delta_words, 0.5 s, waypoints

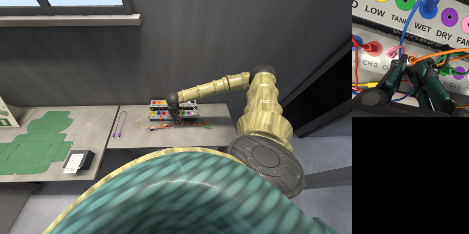R -17 760 582, 1 96 28, 100 -2 3, 23. Base. Head -30 54. Camera 835, 0 81 58, 100 0 0

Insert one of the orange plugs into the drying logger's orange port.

R up 33 near 29 tipaway 0 B500500500 E501499
